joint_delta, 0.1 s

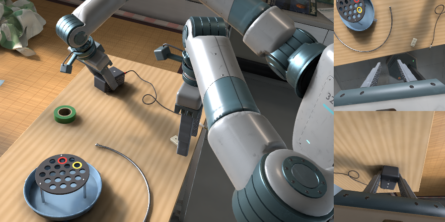R joints -44 116 14 94 104 -87 -10, 405 -646 23, -46 -20 -86, 39 -92 0, 55. L joints 101 -9 -80 99 -76 97 -118, 395 -182 170, -2 2 -100, -75 -66 0, 60. Torso joints 586. Camera 793 316 755, -43 -65 -63, -88 47 12

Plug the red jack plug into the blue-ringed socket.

R500500500500501500501490
